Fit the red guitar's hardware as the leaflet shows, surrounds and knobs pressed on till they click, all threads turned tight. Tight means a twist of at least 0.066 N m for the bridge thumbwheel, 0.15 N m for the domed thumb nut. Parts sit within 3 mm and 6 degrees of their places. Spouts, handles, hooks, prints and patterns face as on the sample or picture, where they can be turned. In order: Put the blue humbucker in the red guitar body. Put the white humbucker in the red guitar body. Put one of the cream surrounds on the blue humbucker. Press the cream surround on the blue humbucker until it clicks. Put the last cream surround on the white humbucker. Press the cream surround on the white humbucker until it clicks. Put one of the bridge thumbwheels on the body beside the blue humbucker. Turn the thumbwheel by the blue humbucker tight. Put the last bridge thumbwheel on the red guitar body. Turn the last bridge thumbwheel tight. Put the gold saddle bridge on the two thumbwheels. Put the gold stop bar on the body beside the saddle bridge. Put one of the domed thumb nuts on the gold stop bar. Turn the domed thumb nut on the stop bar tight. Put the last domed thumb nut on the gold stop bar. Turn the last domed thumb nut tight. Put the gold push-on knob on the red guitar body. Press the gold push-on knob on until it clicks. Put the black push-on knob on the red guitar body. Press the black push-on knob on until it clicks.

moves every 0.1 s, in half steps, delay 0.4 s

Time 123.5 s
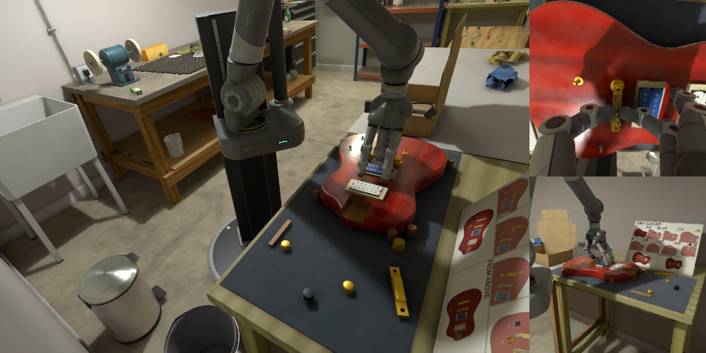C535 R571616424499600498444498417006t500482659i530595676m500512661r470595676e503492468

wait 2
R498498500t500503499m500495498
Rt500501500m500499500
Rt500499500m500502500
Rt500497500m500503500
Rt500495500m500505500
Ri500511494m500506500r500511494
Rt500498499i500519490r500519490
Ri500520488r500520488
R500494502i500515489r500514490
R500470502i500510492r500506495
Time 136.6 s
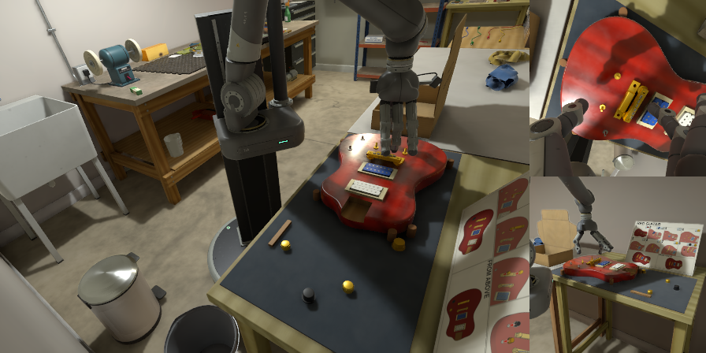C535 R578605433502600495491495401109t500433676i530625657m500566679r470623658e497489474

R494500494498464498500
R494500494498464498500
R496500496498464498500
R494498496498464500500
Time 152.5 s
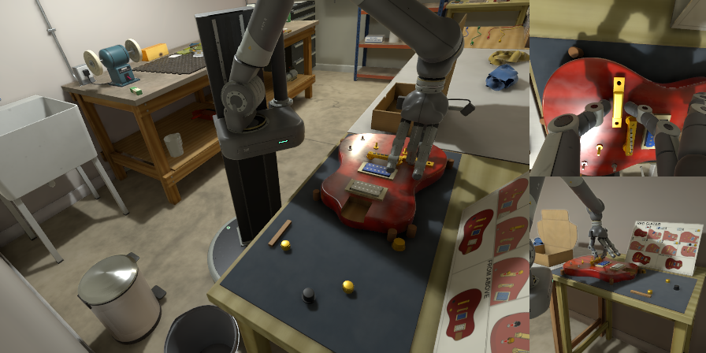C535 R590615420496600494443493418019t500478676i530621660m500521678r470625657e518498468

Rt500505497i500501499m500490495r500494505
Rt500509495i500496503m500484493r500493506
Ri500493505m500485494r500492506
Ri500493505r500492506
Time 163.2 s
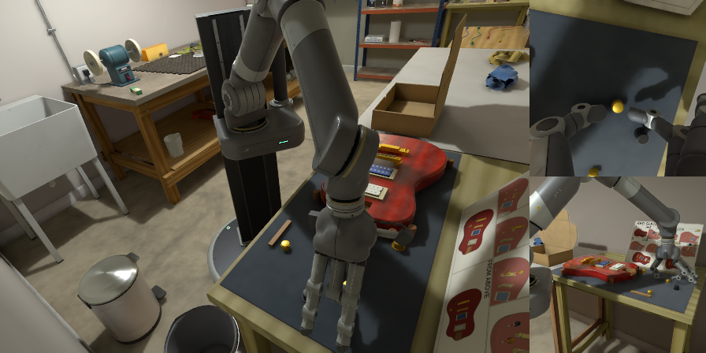C535 R526629334502600494450496413031t500471658i530625657m500526660r470623658e509515425

hold
R500500500t500505500m500495500
hold
Rm500495500
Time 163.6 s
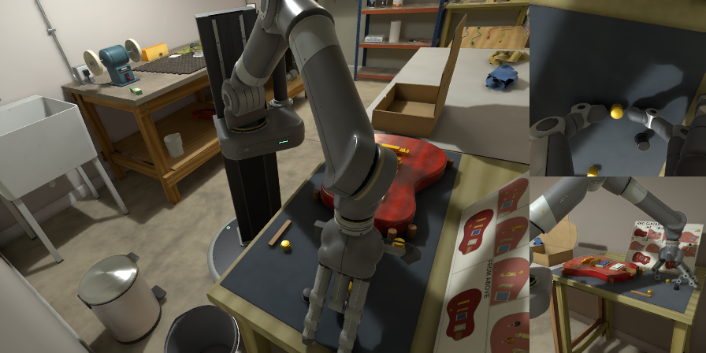C535 R526631334500600499450499413031t500471658i530625657m500526660r470623658e510518421

Rt500503500m500495500
Rt500503500m500495500
Rt500503500m500495500
Rt500500499m500499499r500501499
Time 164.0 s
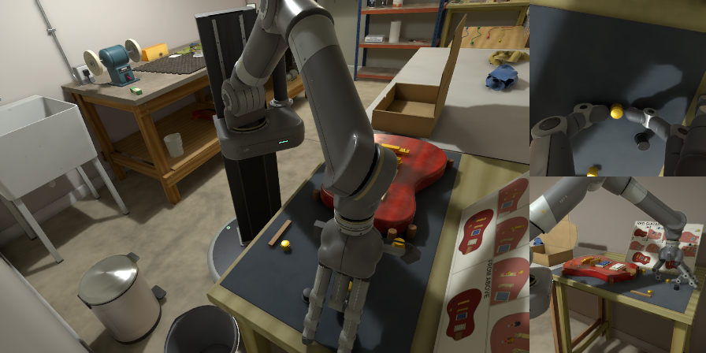C535 R526631334500600499450499413022t500476658i530625657m500521660r470623658e510518421

Rt500501498i500496504m500497498r500499501
Rt500502498i500493506m500495497r500494505
Ri500493506r500491507
Rt500504499i500492506m500494498r500491507
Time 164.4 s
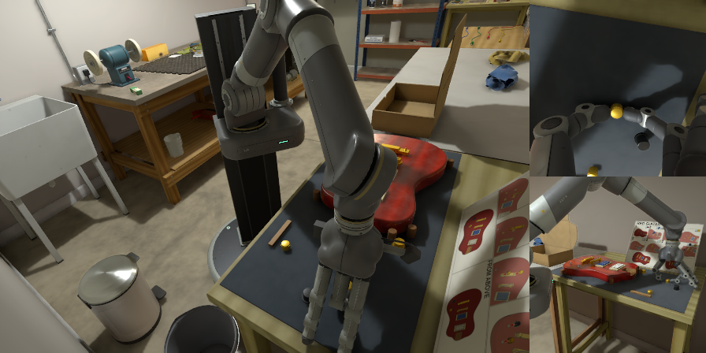C535 R526631334500600499450499413017t500477658i530625657m500518660r470623658e510518422

Ri500492506m500495498r500492506
Ri500492506r500492506
Ri500492506m500495498r500492506
Ri500492505r500492506
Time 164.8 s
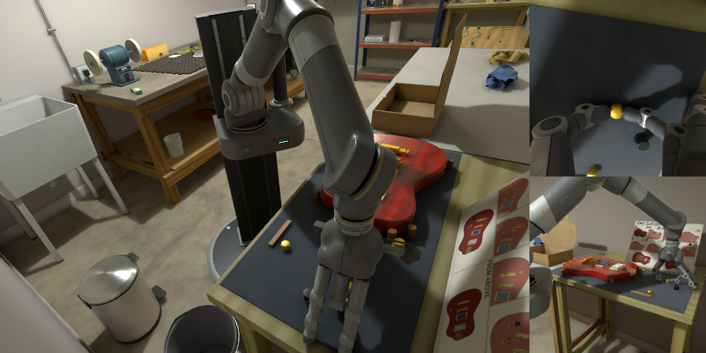C535 R526631333500600499450499413016t500477658i530618663m500517659r470617663e510518422

R502486504i500492505r500493505
R502454504500498498500i500492505
R506426510494496494500i500492505
R515412527489492487500i500492505
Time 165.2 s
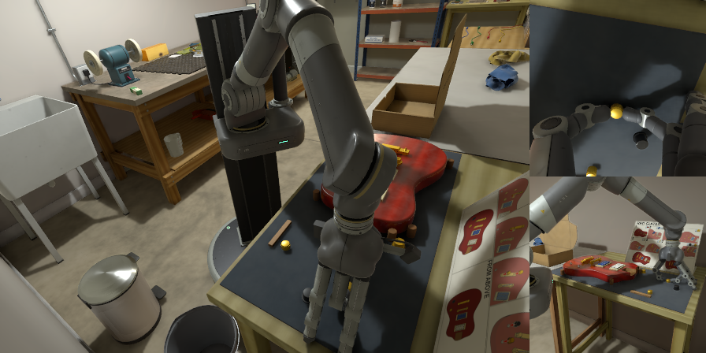C535 R525631333499600498450498413016t500477658i530613666m500517659r470614666e511518422

R530424549485490485500
R543450570485488487500
R550474584486488491500
R554488587488490493500
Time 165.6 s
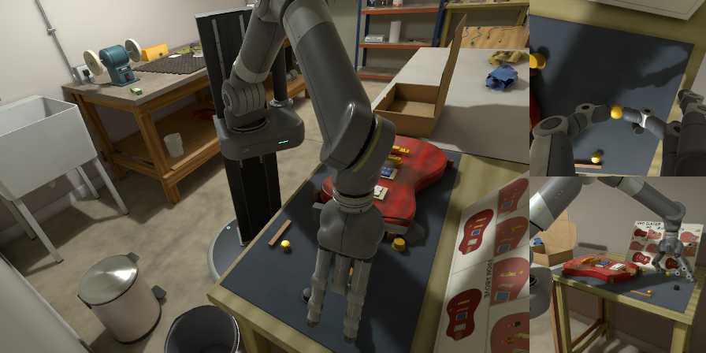C535 R528615338506599492454495411016t500477658i530602674m500517659r470607671e506509430

R558496589490490494500
R558500589492490496500
R556500587494488498500
R556500587496488498500
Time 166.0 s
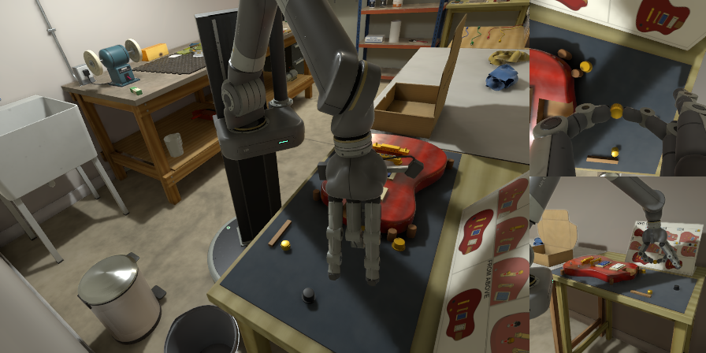C535 R540609356514597482461488409016t500477658i530600675m500517659r470607671e501497449

R556500587498490500500
R558500589500490502500
R558500587502488504500
R558500585504488506500
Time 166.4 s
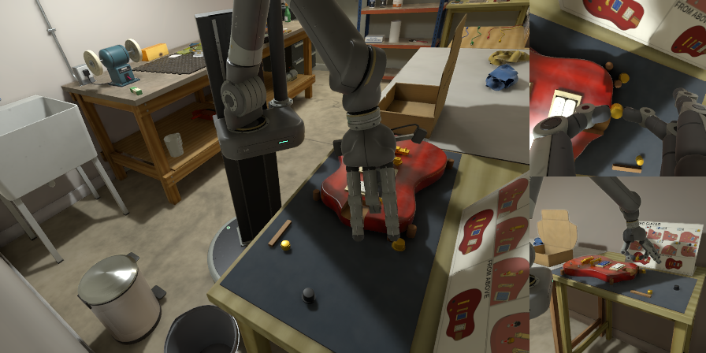C535 R553609375518596478469484406016t500477658i530600675m500517659r470607671e497492461

R558500587506488508500
R558498587508490508500
R558498585510490508500
R558500585512488511500
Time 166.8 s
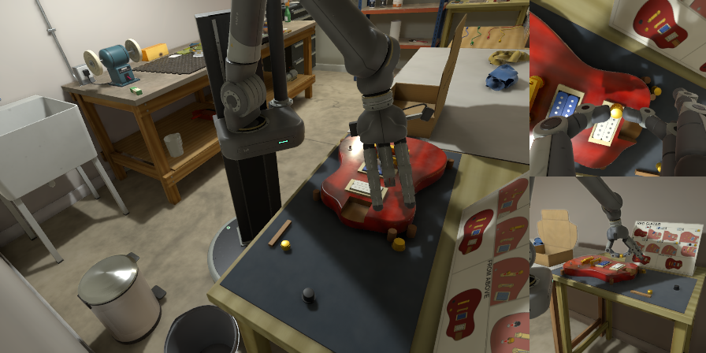C535 R566609395516597481478484404016t500477658i530600675m500517659r470607671e496490468

R560502585513488513500
R560502585515488515500
R553508575515490513500
R539520556514492511500
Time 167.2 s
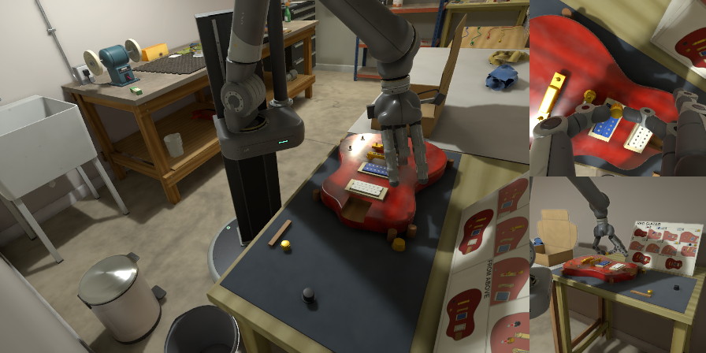C535 R577609412511599487486489402016t500477658i530600675m500517659r470607671e501491471

R522520533510496506500
R509510514504498502500
hold
hold
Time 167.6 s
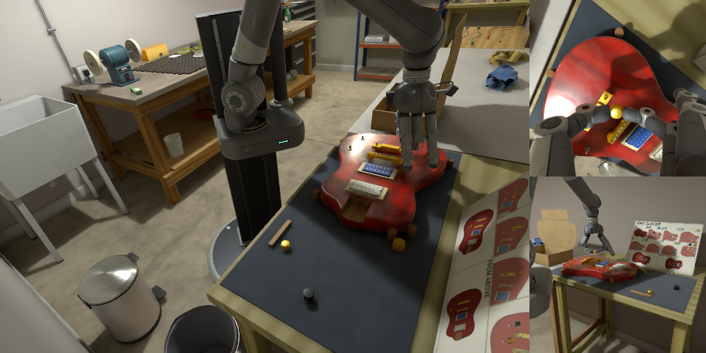C535 R588611429501600498494498400016t500477658i530600675m500517659r470607671e511494470

hold
hold
hold
hold
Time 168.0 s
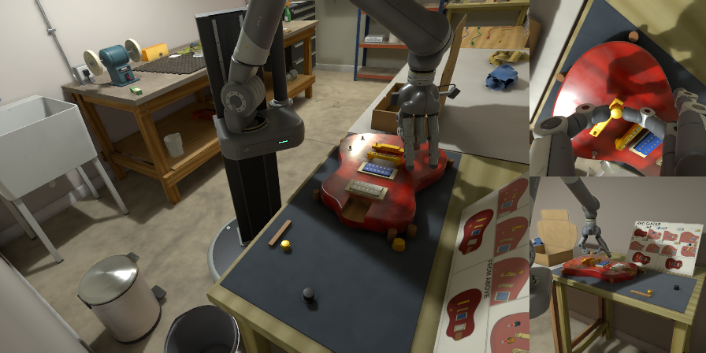C535 R590613431500600500495500400016t500477658i530599675m500517659r470607671e513495469

hold
R498500500
R496504500
R496506500
R496506500
R498506500
R498508500
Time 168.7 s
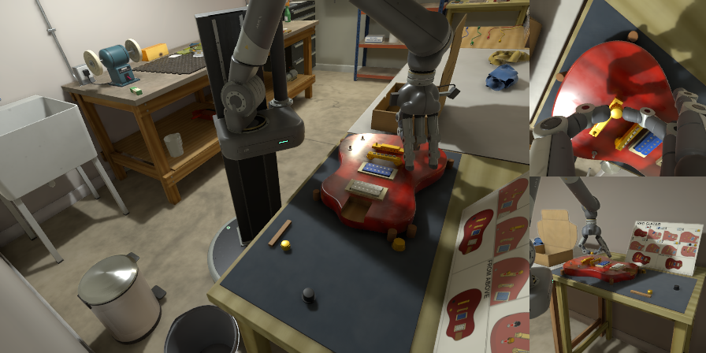C535 R589613430500600500495500400016t500477658i530599675m500517659r470607671e513495469

R500510500
R500508500
R500508500
R500508500
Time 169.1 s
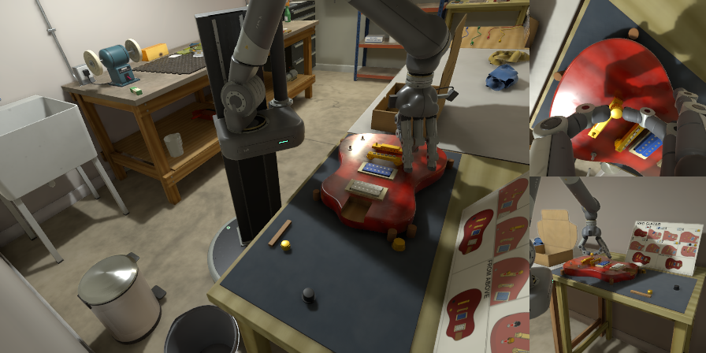C535 R589615430500600500495500400016t500477658i530599675m500517659r470607671e513495469

R500508500
hold
hold
hold
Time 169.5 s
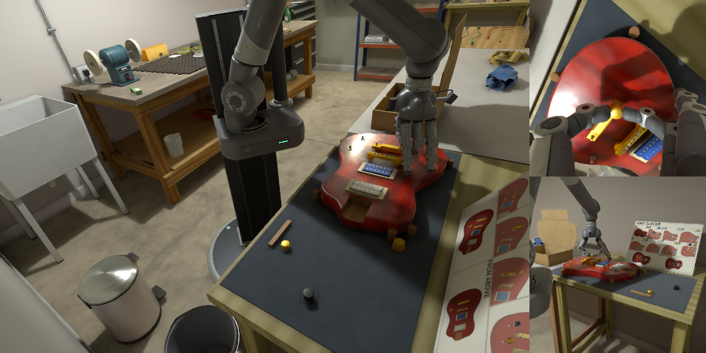C535 R589616430500600500495500400016t500478657i530599675m500517659r470607671e514496469

R500502502t500501500m500497499
R500500502t500500501m500499500r500501500
R500500500t500498500m500501500
Rt500497500m500502500
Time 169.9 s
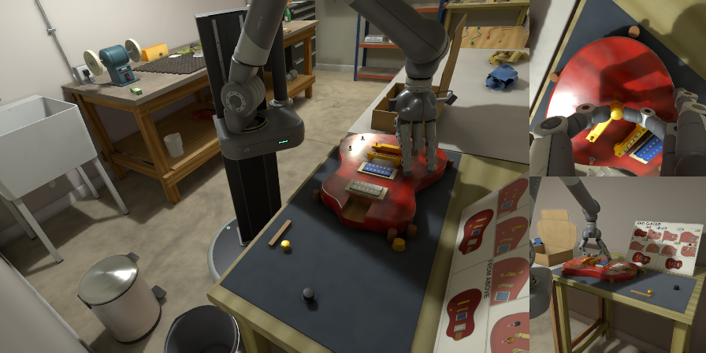C535 R589617430500600500495500400016t500478657i530599675m500517659r470607671e514496469

Rm500503499r500500501
Rt500498500r500500501
Rt500498500m500501500r500499501
hold
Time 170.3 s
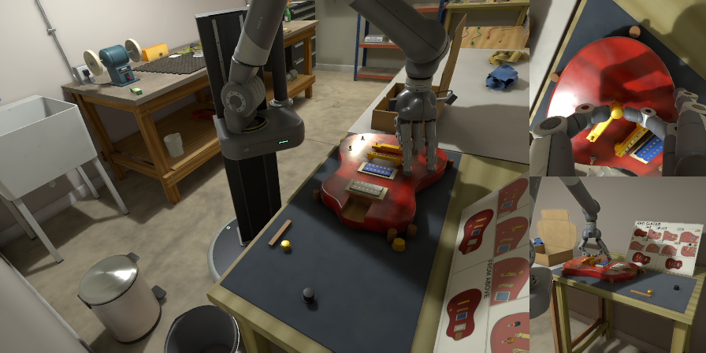C535 R589617430500600500495500400019t500476657i530600675m500519660r470607671e514496469

R500498500
R500496500
R500494502t500501500i500508495m500502500r500506496
R502496508i500514491r500509493
R497498520i500519487r500512491
R480500539t500501501i500515489r500509493
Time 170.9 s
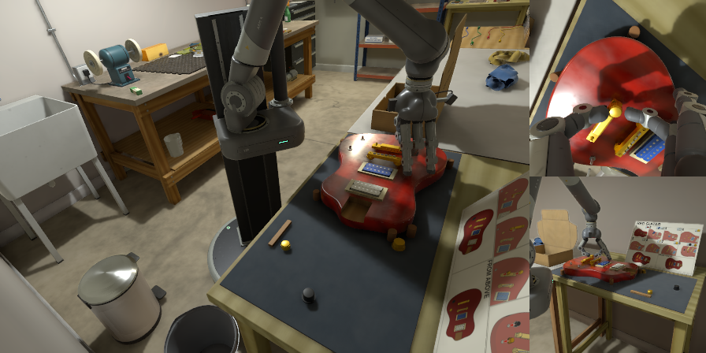C535 R589616430500600500495500400023t500474657i530599675m500521660r470606671e514496469

R466500546i500510492
R469502511500500500500r500505496
R490502461m500494498r500505496
R518500449i500502498m500498500r500505495e527512487
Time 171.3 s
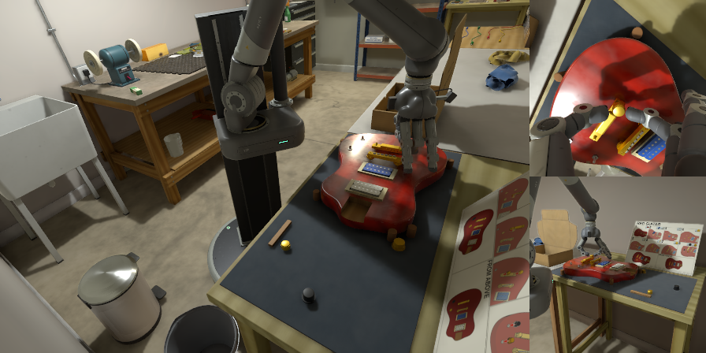C535 R588616433500600500495500400026t500474657i530616664m500525660r470614666e511494471

R540500466r500504496
R548500462i500502499m500501501r500505496
R547500446m500501500r500505496
R529504483
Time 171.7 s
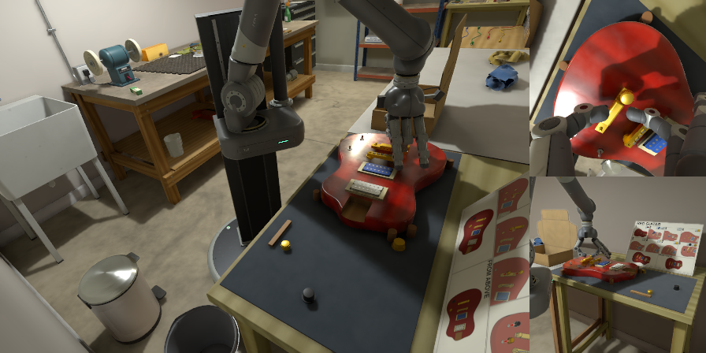C535 R585616430500600500495500400024t500475658i530623659m500522660r470621661e511494470

R504504536t500508497
R477498553
R460498536t500501499
R454502536t500499500
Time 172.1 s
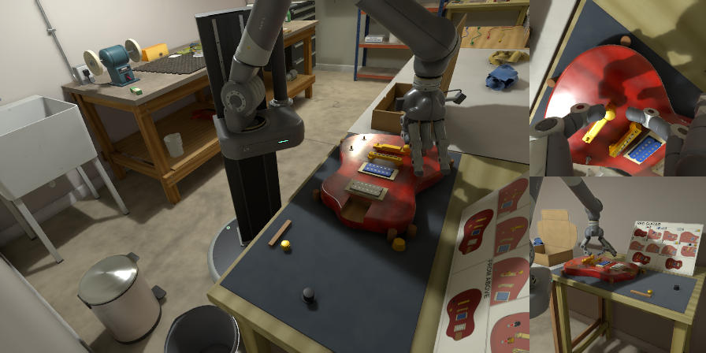C535 R594616425500600500495500400027t500472659i530625657m500523660r470624658e519498467

R456502548r500502498
R469502515m500493498
R490500459
R516500447m500498500
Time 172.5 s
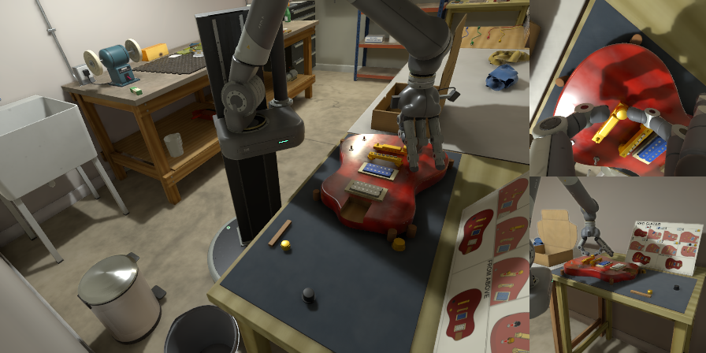C535 R589616433500600499495499400027t500476657i530624657m500527661r470623658e511494471

R540500466m500500501
R550500460
R546500448
R527500485t500503499
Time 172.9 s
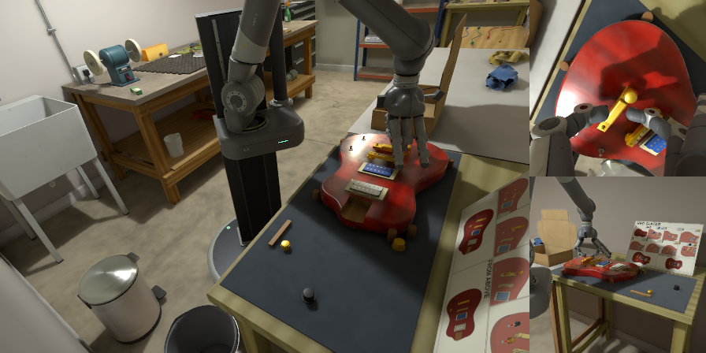C535 R585616431500600500495500400024t500475658i530624657m500522660r470623659e511494470

R504502538t500507498
R479498555
R460498536t500501500
R454502536
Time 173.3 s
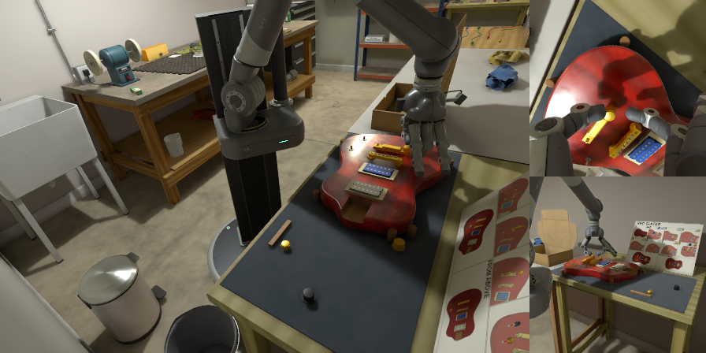C535 R594616424500600500495500400028t500471659i530624657m500523661r470623659e519498467

R454502550m500497498
R467502515m500493498
R490502459m500494498
R516502449m500499500
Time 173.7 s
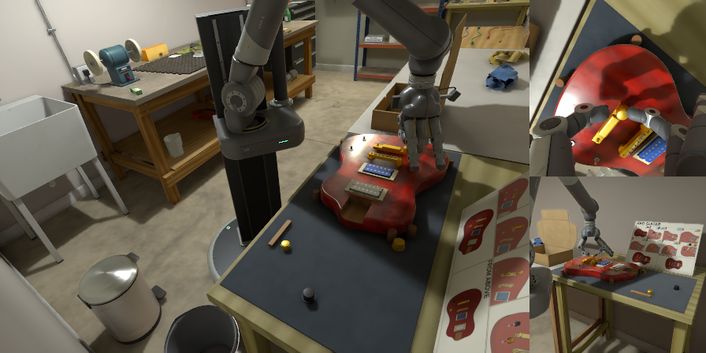C535 R588615434501600499495499400030t500475658i530624657m500529662r470623659e511494471

R540500466
R550498460
R546500448
R527500487
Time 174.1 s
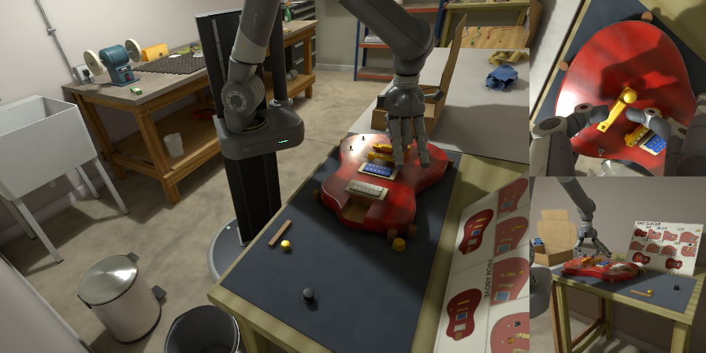C535 R584616431500600499495499400024t500475658i530624657m500522660r470623659e511494470

R504504538t500507497
R479498555t500503499
R460498536
R454500536
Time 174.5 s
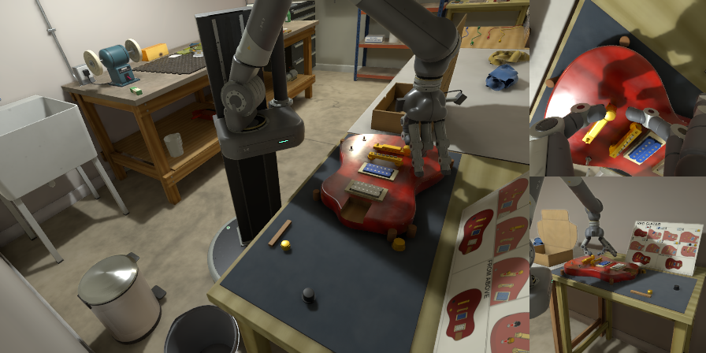C535 R594616425500600500495500400026t500472659i530624657m500523660r470623659e518498467

R454502550
R467502515m500493498
R490500459m500494498
R516500447m500498499
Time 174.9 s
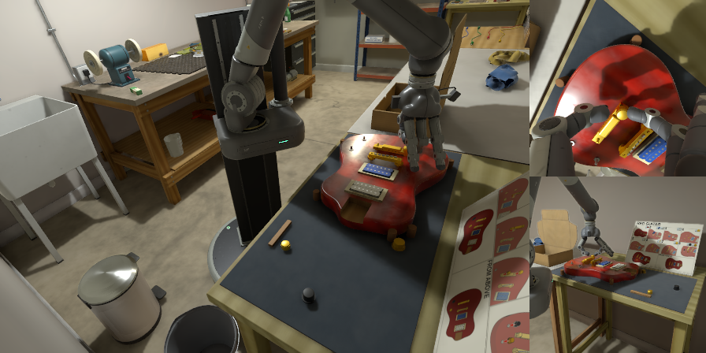C535 R589616433500600499495499400028t500475658i530624657m500527661r470623659e511494471

R540500466t500499500
R550500462m500501500e547524484
R546500450
R529500485t500503499
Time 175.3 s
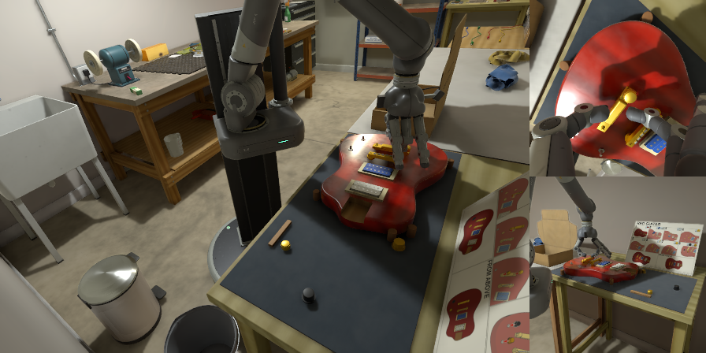C535 R584616431500600499495499400024t500475658i530624657m500523660r470623659e511494470

R504502536t500507497
R479498553t500503499
R460498536t500501500
R452502538
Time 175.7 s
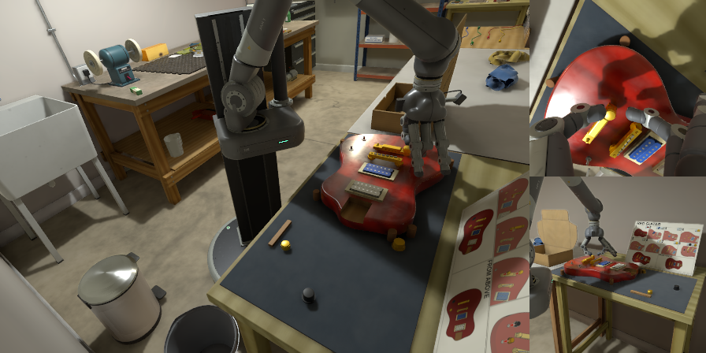C535 R594616424500600500495500400028t500471659i530624657m500523660r470623659e519499467

R454502550m500497499
R469500513m500492498
R490500457m500494498
R516502447m500498500
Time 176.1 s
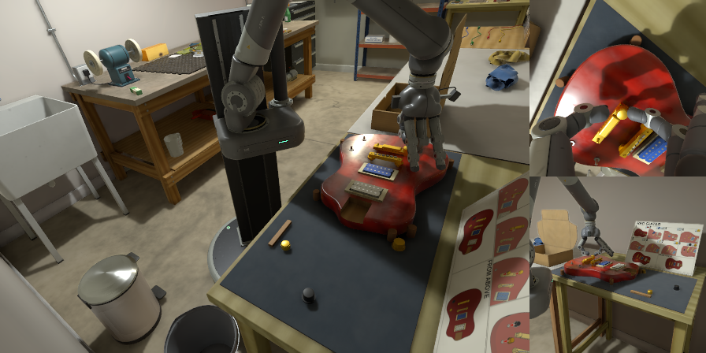C535 R588616434501600499495499400031t500475658i530624657m500530662r470623659e511494472

R540500468
R548500462m500501500
R544500448
R529500485
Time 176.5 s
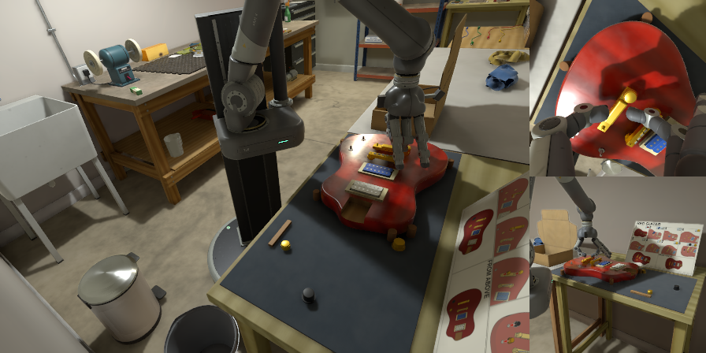C535 R585616430500600500495500400024t500475658i530624657m500522660r470623659e511494471

R506502536t500507497
R479498555t500503499
R458498538
R452500536
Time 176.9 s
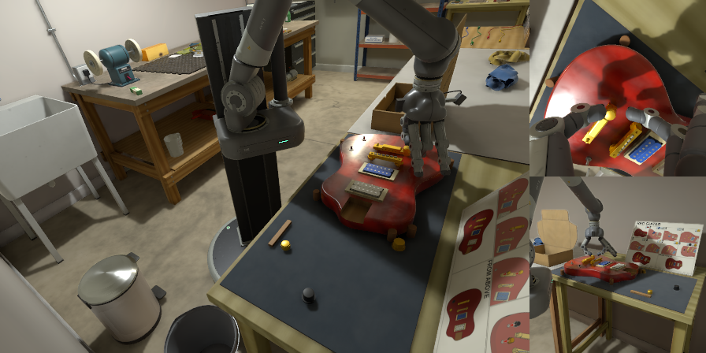C535 R594616425500600500495500400027t500472659i530624657m500523660r470623659e519499467

R456502548m500496499
R469502515m500492498
R488502459
R516500447m500499500
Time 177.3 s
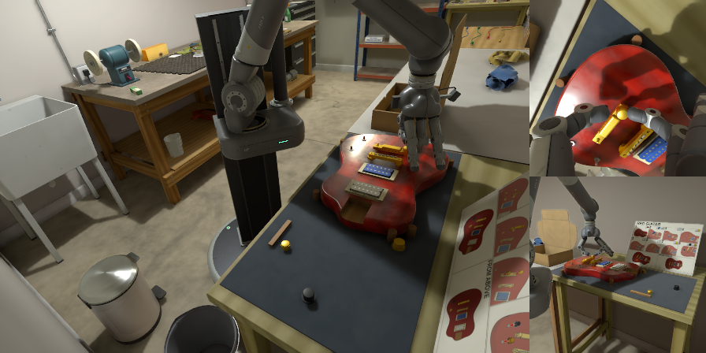C535 R588615434501600499495499400031t500475658i530624657m500530662r470623659e511494472

R540500466
R550500462
R544500450t500499500
R527500485
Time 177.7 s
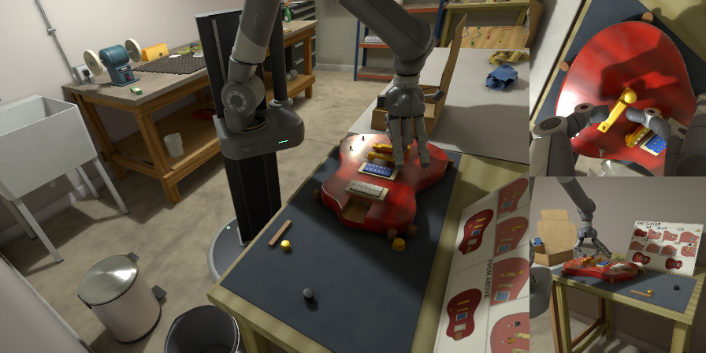C535 R584616431500600499495499400024t500475658i530624657m500522660r470623659e511494470

R506500536t500507497
R481498553t500503498
R463498530t500501499
R470500501
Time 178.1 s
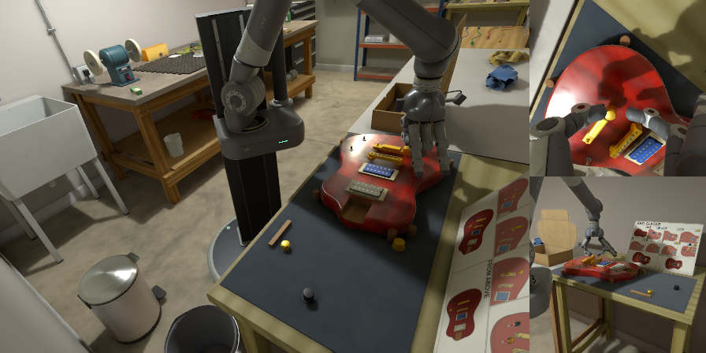C535 R594616424500600500495500400028t500471660i530624657m500523660r470623659e519498467

R488500491500498500500m500498499
R500500492494488496500
R500500496488480493500
R498498502492486496500
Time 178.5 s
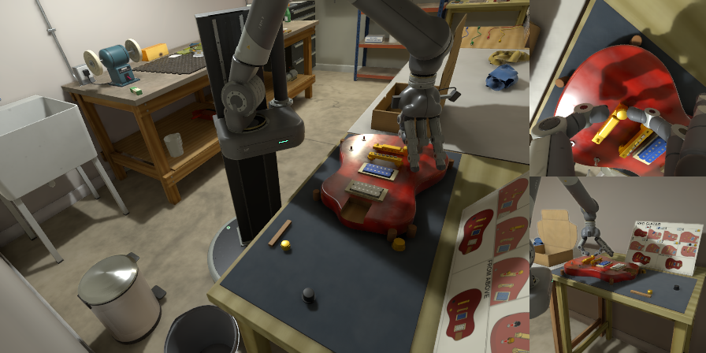C535 R589616432500600499495499400026t500475658i530624657m500524661r470623659e513495470

R500498502
hold
hold
hold
